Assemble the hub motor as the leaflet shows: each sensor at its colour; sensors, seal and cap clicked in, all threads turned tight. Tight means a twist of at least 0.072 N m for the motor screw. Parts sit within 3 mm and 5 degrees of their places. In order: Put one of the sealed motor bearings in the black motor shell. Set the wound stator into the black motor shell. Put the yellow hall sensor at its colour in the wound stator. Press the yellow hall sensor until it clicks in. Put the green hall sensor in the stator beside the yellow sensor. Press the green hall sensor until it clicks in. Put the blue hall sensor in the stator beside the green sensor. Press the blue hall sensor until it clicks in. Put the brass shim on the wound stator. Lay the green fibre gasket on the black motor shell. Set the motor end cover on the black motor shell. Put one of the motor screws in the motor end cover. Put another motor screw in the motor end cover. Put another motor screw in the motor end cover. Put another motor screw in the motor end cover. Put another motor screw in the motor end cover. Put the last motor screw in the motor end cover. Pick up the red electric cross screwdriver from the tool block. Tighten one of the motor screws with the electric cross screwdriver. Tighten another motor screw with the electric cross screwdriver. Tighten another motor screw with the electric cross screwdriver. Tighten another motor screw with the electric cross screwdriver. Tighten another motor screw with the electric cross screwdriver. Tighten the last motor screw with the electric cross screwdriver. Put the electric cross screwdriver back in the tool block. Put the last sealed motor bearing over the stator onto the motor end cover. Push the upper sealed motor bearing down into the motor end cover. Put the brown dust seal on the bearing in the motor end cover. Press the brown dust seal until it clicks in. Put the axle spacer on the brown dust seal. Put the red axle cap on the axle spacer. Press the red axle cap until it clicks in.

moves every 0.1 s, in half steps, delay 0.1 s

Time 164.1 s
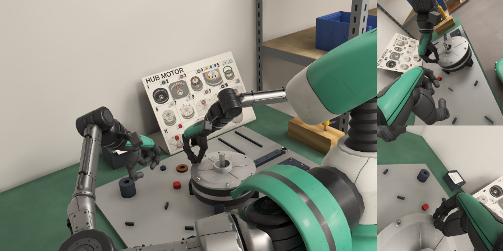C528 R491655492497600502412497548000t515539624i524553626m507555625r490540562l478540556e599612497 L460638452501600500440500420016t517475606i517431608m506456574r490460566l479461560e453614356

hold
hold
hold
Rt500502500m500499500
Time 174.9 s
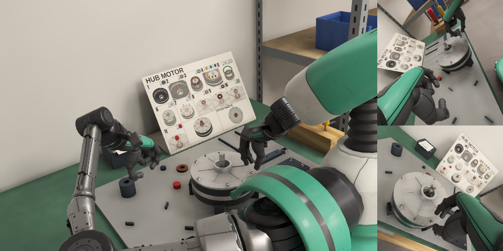C528 R533649475499600503448497586019t514530624i524564626m506564625r490540566l479539559e621610499 L460638452501600500440501420016t517475606i517431608m506456574r490460566l479461560e453614356

R571512581500470500500e656504470
R577526589500462500500e668506449
R577534589500458500500
R574542587500458500500
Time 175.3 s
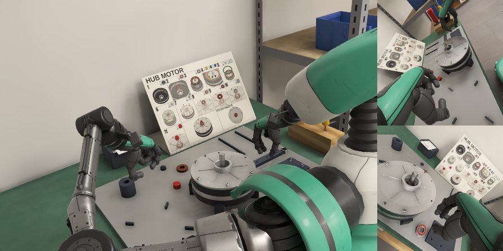C528 R549653495498600502427497568019t515530624i524564626m506564625r490540566l479539559e653611490 L460638452501600500440500420016t517475606i517431608m506456574r490460566l479461560e453614356

R572546585500460500500
R571554581500464500500
R563558575500468503500
R547560556502480501500
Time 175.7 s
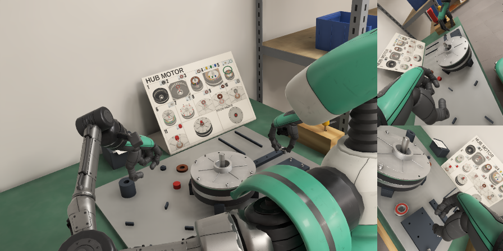C528 R564664512497600501412497547019t515530624i524564626m506564625r490540566l479539559e669612478 L460638452501600500440501420016t517475606i517431608m506456574r490460566l479461560e453614356

R531558538
R516546518500498500500
R506528505
R501514498
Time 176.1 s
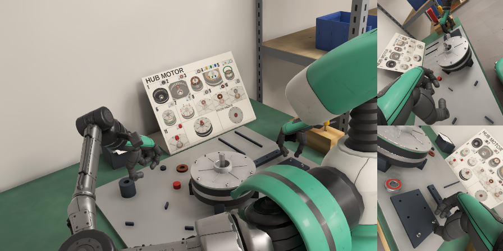C528 R568674517497600501410497543019t514530624i524564626m506564625r490540566l479539559e670613477 L460638452501600500440500420016t517475606i517431608m506456574r490460566l479461560e453614356

R498508499
R498504499
R500502500
hold
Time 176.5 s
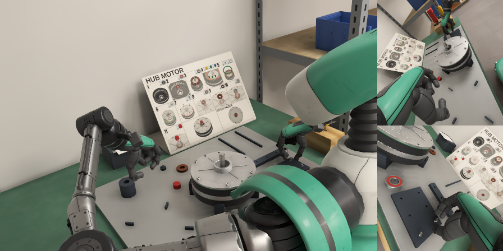C528 R568676517497600501410497544019t514530624i524564626m506564625r490540566l479539559e670613477 L460638452501600500440500420016t517475606i517431608m506456574r490460566l479461560e453614356

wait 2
R500502500t501505500i500494500m500495500
R500504500
Rt500505500i500494500m500495500
Rt500504500i500494500m500495500
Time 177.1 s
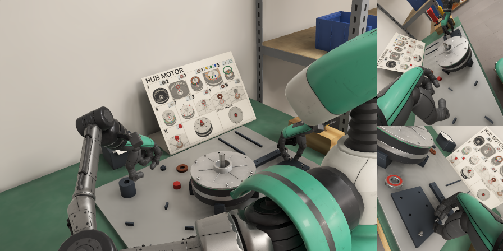C528 R568676517497600501410497544010t515534624i524559626m506560625r490540566l479539559e670613477 L460638452501600500440500420016t517475606i517431608m506456574r490460566l479461560e453614356

Rt500504500i500494500m500495500
Rt500504500i500494500m500495500
R500500500t500504500i499495499m500495500
R500502500t500502499i499497499m500499499
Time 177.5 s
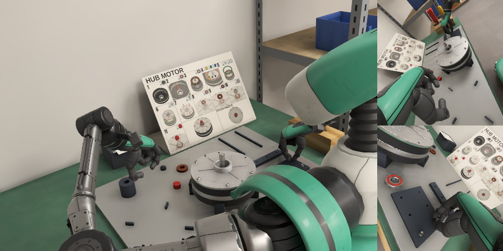C528 R568676517497600501410497544001t515538625i524553626m506555626r490540566l479539559e670613477 L460638452501600500440500420016t517475606i517431608m506456574r490460566l479461560e453614356

R500504500t500503499r500500498l500500499
R501504498l500500498
Rr500501498
Ri500499500r500501498l500501498
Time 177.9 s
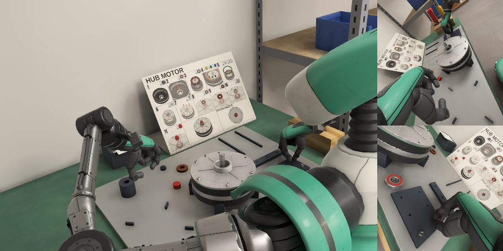C528 R568677517497600501410497544000t515538624i524552626m506555625r490540564l478539558e670613477 L460638452501600500440500420016t517475606i517431608m506456574r490460566l479461560e453614356

R500502500
hold
R500500500
R498482499
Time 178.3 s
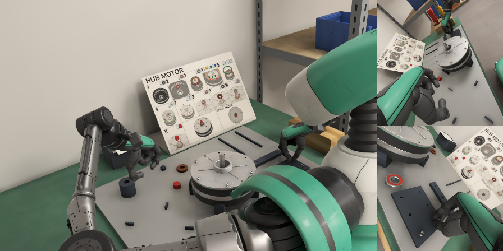C528 R568676517497600501410497544000t515538624i524552626m506555625r490541563l478540557e670613477 L460638452501600500440500420016t517475606i517431608m506456574r490460566l479461560e453614356

R494462498
R474444494503502500500
R450434488
R424432482500506500500
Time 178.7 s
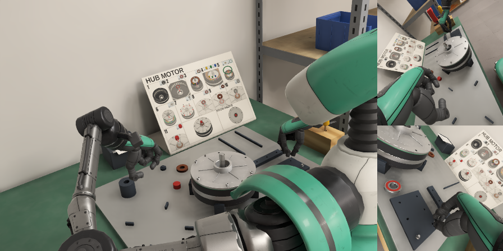C528 R563666516497600502410496544000t515538624i524552626m506555625r490541563l478540557e667613479 L460637452501600500440500420016t517475606i517431608m506456574r490460566l479461560e453614356

R406436479500510500500e426498558
R395442476500512500500e414494561
R393448476500512500500e401492558
R389456474500512500500
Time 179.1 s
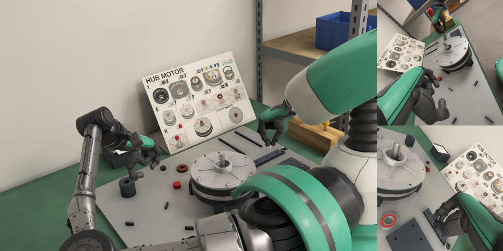C528 R544655512497600502414497550000t515538624i524552626m506555625r490541563l478540557e649612492 L460638452501600500440500420016t517475606i517431608m506456574r490460566l479461560e453614356

R389462474500510500500
R392468474502508501500
R398478476502508501500
R414494479e411492510
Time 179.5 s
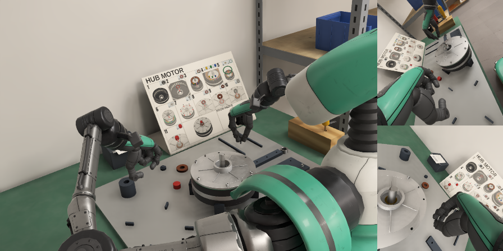C528 R521647506498600502418497556000t515538624i524552626m506555625r490541563l478540557e625611499 L460638452501600500440500420016t517475606i517431608m506456574r490460566l479461560e453614356

R436510484
R464518491
R485518496
R498514499
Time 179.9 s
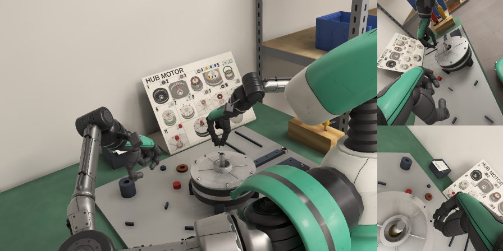C528 R509649503498600502418497558000t515538624i524552626m506555625r490541563l478540557e615611500 L460638452501600500439500420016t517475606i517431608m506456574r490460566l479461560e453614356

R500508500
R500504500
R500502500
hold
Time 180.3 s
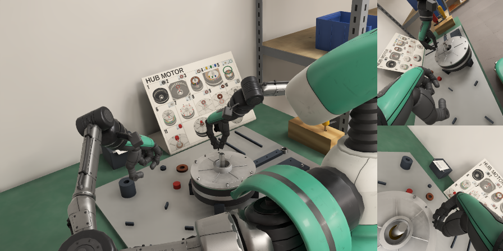C528 R509651503497600503418496558000t515538624i524552626m506555625r490541563l478540557e615612500 L460638452501600500440500420016t517475606i517431608m506456574r490460566l479461560e453614356

Rt501502499i499499499m500499500
hold
hold
R502502501500502500500
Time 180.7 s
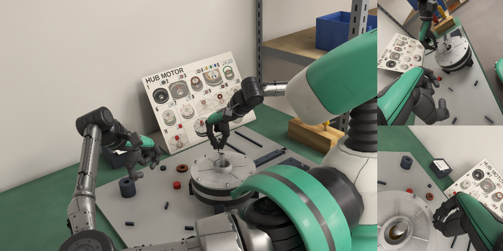C528 R509651503497600503418496558001t515538624i524553626m506555625r490541563l478540557e615612500 L460638452501600500440500420016t517475606i517431608m506456574r490460566l479461560e453614356

R502504501
R502504501
R500504500
R501504498
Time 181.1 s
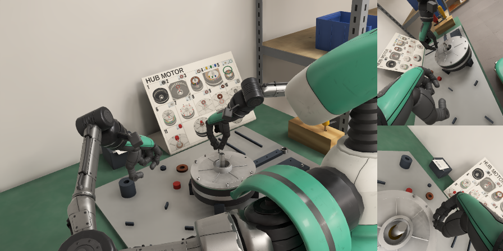C528 R509652504497600503419496558001t515538624i524553626m506555625r490541563l478540557e616612500 L460638452501600500440500420016t517475606i517431608m506456574r490460566l479461560e453614356

R501504498
R500506500
R500506500
hold
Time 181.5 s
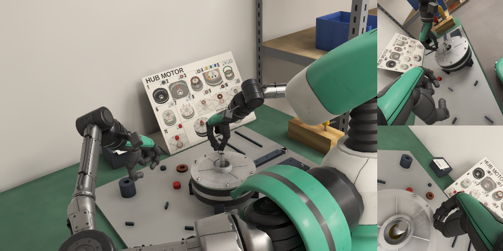C528 R509653504497600503419496558001t515538624i524553626m506555625r490541563l478540557e616613500 L460638452501600500440500420016t517475606i517431608m506456574r490460566l479461560e453614356

hold
hold
R500504500499500502500
R500506500
R500506500
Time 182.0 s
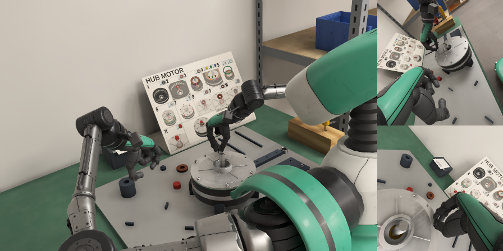C528 R509654504497600502419496558001t515538624i524553626m506555625r490541563l478540557e616613499 L460638452501600500440500420016t517475606i517431608m506456574r490460566l479461560e453614356

R500506500
hold
R501502498
hold
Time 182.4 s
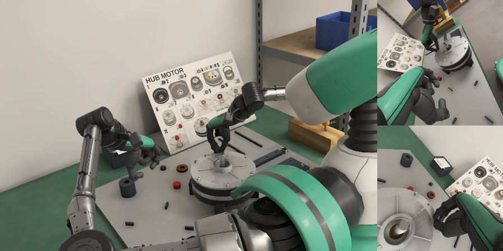C528 R509655504497600502419496558001t515538624i524553626m506555625r490541563l478540557e616614499 L460638452501600500440500420016t517475606i517431608m506456574r490460566l479461560e453614356

hold
R500500500
hold
Rt500501500
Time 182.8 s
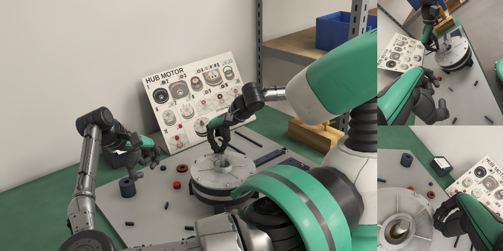C528 R509655504497600502419496558001t515538624i524553626m506555625r490541563l478540557e616614499 L460638452501600500440500420016t517475606i517431608m506456574r490460566l479461560e453614356

R500498500i500499500
Rt500499500i500501500m500501500
R500496500t500499500i500502500m500502500
Rt500498500i500502500m500503500
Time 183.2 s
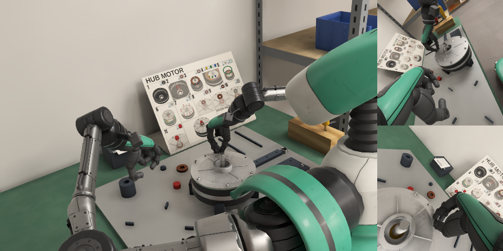C528 R509655504497600502419496558003t515537624i524554626m506556625r490541563l478540557e616614499 L460638452501600500440500420016t517475606i517431608m506456574r490460566l479461560e453614356

Rt500497500i500503500m500503500
Rt500494500i500507500m500505500r500500501
Rt500494500i500509500m500506500r500500502l500500501
Ri500507500l500500502
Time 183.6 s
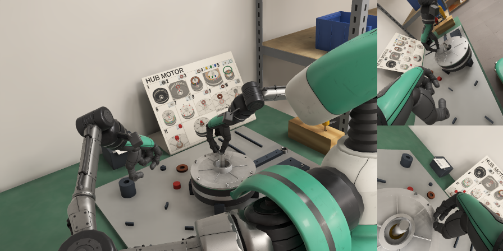C528 R509655504497600502419496558011t515533624i524559626m506560625r490541563l478540557e616613499 L460638452501600500440500420016t517475606i517431608m506456574r490460566l479461560e453614356

Rr500500502
R500496500
R503482500
R506468499l501499501
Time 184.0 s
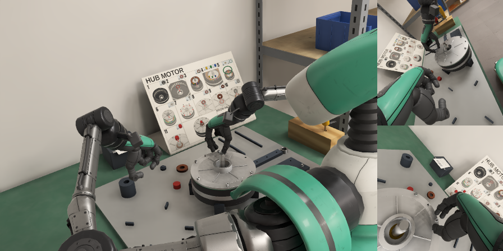C528 R509653504497600502419496558019t515530624i524564626m506564625r490541565l478540559e616613499 L460638452501600500440500420016t517475606i517431608m506456574r490460566l479461560e453614356

R526466500
R548472501498498499500
R579488505498496499500e578490494
R599504506500494500500
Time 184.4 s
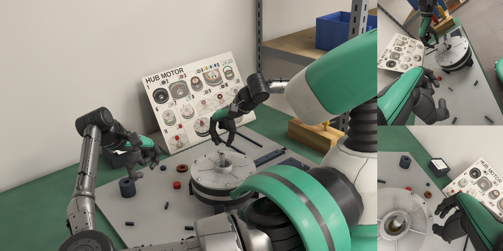C528 R516648504497600502418497557019t515530624i524564626m506564625r490541566l479539559e626611499 L460638452501600500440501420016t517475606i517431608m506456574r490460566l479461560e453614356

R610516505500490500500
R613524505498490499500
R613530505498490499500
R610536505498488499500
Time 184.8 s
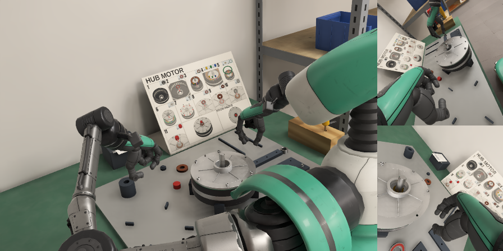C528 R542653505497600501414496551019t515530624i524564626m506564625r490541566l479539559e651612491 L460638452501600500440501420016t517475606i517431608m506456574r490460566l479461560e453614356

R608542504500488497500
R606546504500490497500
R598550503500492500500
R587554504500494500500
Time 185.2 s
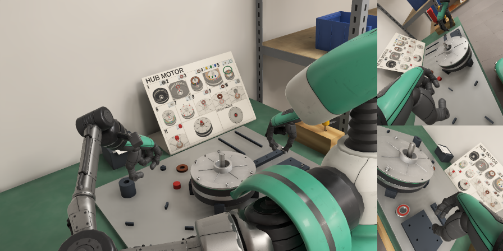C528 R562661506497600502411497545019t515530624i524564626m506564625r490541566l479539559e671611476 L460638452501600500440501420016t517475606i517431608m506456574r490460566l479461560e453614356

R566554505
R544552503
R522540502
R506526499
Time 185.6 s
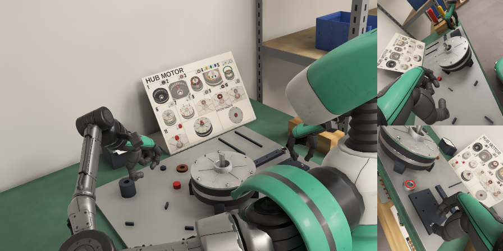C528 R575673507497600502410497544019t515530624i524564626m506564625r490541566l479539559e677609468 L460638452501600500440500420016t517475606i517431608m506456574r490460566l479461560e453614356

R500514500
R500508500
hold
R498502499
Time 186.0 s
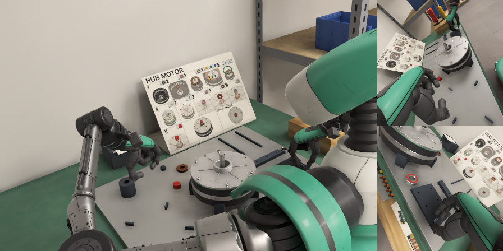C528 R575675507497600501410497544019t515530624i524564626m506564625r490541566l479539559e677609468 L460638452501600500440500420016t517475606i517431608m506456574r490460566l479461560e453614356

hold
hold
hold
R500500500t500505500i500494500m500495500
R500502500
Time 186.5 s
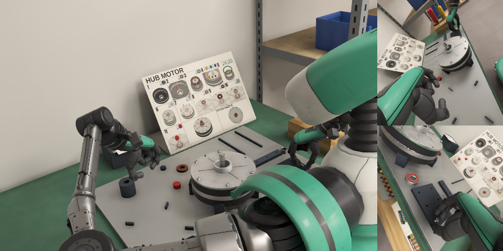C528 R575676507497600501410497544017t515531624i524563626m506563625r490541566l479539559e677609469 L460638452501600500440500420016t517475606i517431608m506456574r490460566l479461560e453614356

R500504500i500494500m500495500
Rt500504500i500493500m500495500
Rt500504500i500494500m500495500
Rt500504500i500493499m500495500
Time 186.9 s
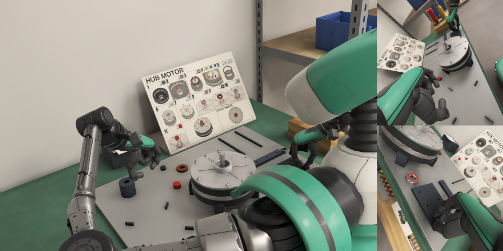C528 R575676507497600501410497544004t515537624i524554626m506556626r490541566l479539559e677610469 L460638452501600500440500420016t517475606i517431608m506456574r490460566l479461560e453614356

Rt500504500m500494500
R500502500t500503499i499498499m500499499
Rr500500499l500500499
R501504498r500500498l500500498
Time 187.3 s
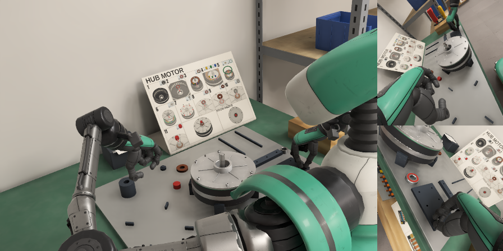C528 R575676507497600502410497544001t515537625i524552625m506555625r490541565l479539559e677610469 L460638452501600500440500420016t517475606i517431608m506456574r490460566l479461560e453614356

Rm500499499
hold
hold
R500482500
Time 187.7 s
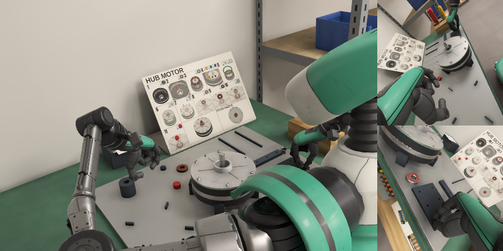C528 R575676507497600501410497544001t515538624i524552625m506555625r490541564l478539558e677610469 L460638452501600500440500420016t517475606i517431608m506456574r490460566l479461560e453614356

R496460499
R474442494500506500500
R449432487500512500500
R426432480500522500500
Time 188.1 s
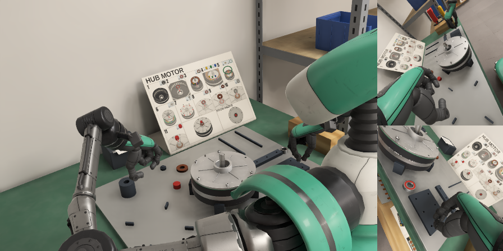C528 R570666505497600501412497548001t515538624i524552625m506555625r490541564l478539558e675610471 L460637452501600500440500420016t517475606i517431608m506456574r490460566l479461560e453614356

R407436475500528500500e428514578
R397444475500532500500e401508589
R394450472500532500500e376500587
R396460472502530501500e369498574
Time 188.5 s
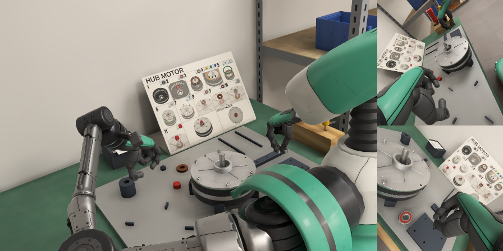C528 R549653500498600502425497566001t515538624i524552625m506555625r490541564l478539558e655612489 L460638452501600500440500420016t517475606i517431608m506456574r490460566l479461560e453614356

R402468474502524501500
R418480477500516500500
R436492481499508502500
R460504488
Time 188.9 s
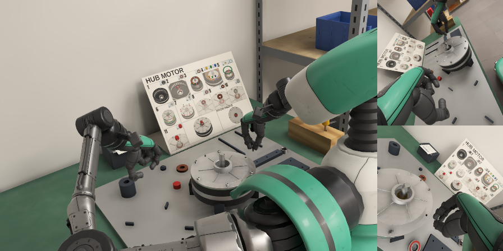C528 R530649495498600502434497575001t515538624i524552625m506555625r490541564l478539558e632611498 L460638452501600500440500420016t517475606i517431608m506456574r490460566l479461560e453614356

R482510493
R495510496
R500506500
R502504501
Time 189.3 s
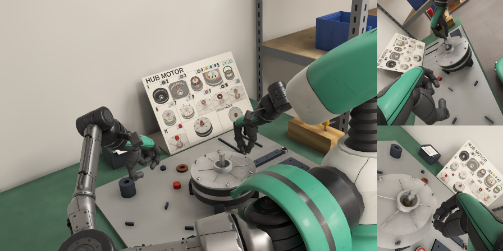C528 R529651494497600502434497575001t515538624i524552625m506555625r490541564l478539558e629612498 L460638452501600500440500420016t517475606i517431608m506456574r490460566l479461560e453614356

hold
hold
R500500500
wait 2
R498502499501500498500
hold
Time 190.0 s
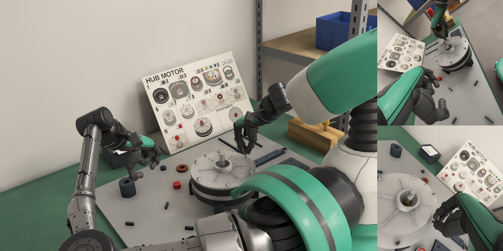C528 R529651494497600502434497575001t515538624i524552625m506555625r490541564l478539558e629613498 L460638452501600500440500420016t517475606i517431608m506456574r490460566l479461560e453614356

R501504498
R501504498
R501504498
R500504500
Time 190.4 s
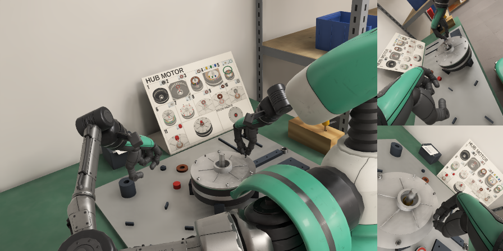C528 R528652494498600503434497575001t515538624i524552625m506555625r490541564l478539558e629613498 L460638452501600500440500420016t517475606i517431608m506456574r490460566l479461560e453614356

R500506500
R500506500
hold
R500504500
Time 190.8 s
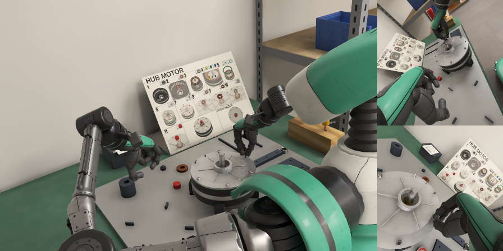C528 R528653494498600503434497575001t515538624i524552625m506555625r490541564l478539558e629613498 L460638452501600500440500420016t517475606i517431608m506456574r490460566l479461560e453614356

hold
hold
hold
hold
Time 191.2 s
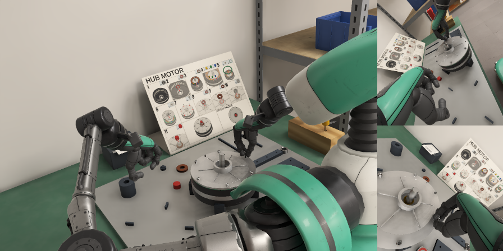C528 R528654494498600502434497575001t515538624i523552625m506555625r490541564l478539558e629614498 L460638452501600500440500420016t517475606i517431608m506456574r490460566l479461560e453614356

R501492498502502501500
R501488498
R500488500
R500492500
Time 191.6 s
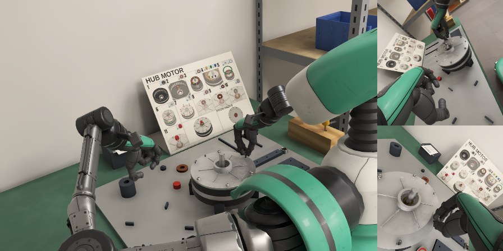C528 R528652494497600503434496575001t515538624i523552625m506555625r490541564l478539558e629613498 L460638452501600500440500420016t517475606i517431608m506456574r490460566l479461560e453614356

hold
R500496500
hold
hold
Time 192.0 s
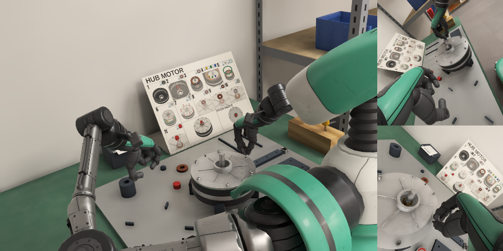C528 R528651494497600503434496575001t515538624i523552625m506555625r490541564l478539558e629613498 L460638452501600500440500420016t517475606i517431608m506456574r490460566l479461560e453614356

hold
R500504500
R500508500
R500508500
R500504500
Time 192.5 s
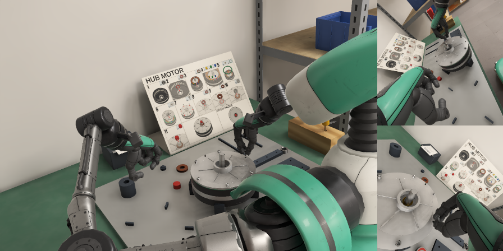C528 R528652494497600503434496575001t515538624i523552625m506555625r490541564l478539558e629613498 L460638452501600500440500420016t517475606i517431608m506456574r490460566l479461560e453614356

R500504500
R500506500
R501506498
R501506498498500499500
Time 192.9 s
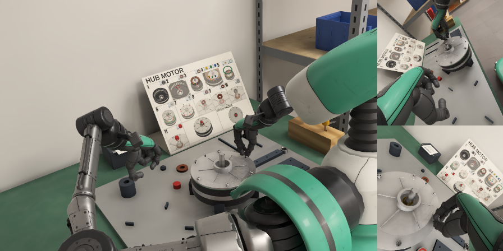C528 R528653494497600503434496575001t515538624i523552625m506555625r490541564l478539558e629614498 L460638452501600500440500420016t517475606i517431608m506456574r490460566l479461560e453614356

hold
Rr500500499l500501499
hold
hold
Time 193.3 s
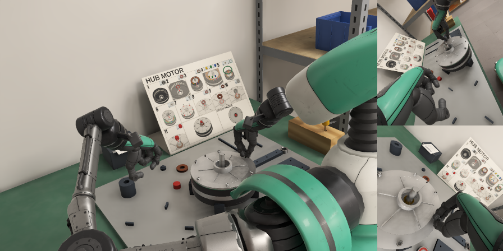C528 R528654494498600502434497575000t515538624i523552625m506555625r490541563l478540557e629614498 L460638452501600500440500420016t517475606i517431608m506456574r490460566l479461560e453614356

R500492500e502490501
R500488500502498501500
R500488500
R500492500
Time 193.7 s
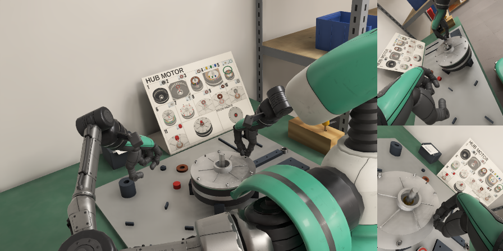C528 R528653494498600503434496575000t515538624i523552625m506555625r490541563l478540557e629612499 L460638452501600500440500420016t517475606i517431608m506456574r490460566l479461560e453614356

hold
R500498500
hold
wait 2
R501504498
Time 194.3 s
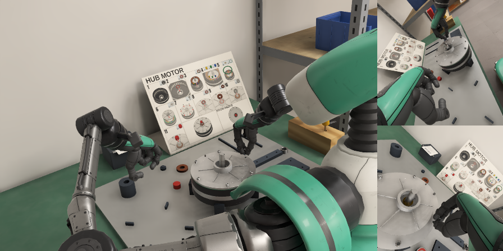C528 R528652494497600503434496575000t515538624i523552625m506555625r490541563l478540557e629612499 L460638452501600500440500420016t517475606i517431608m506456574r490460566l479461560e453614356

R501508498498500499500
R500508497t499502499
R498506499
R500504500
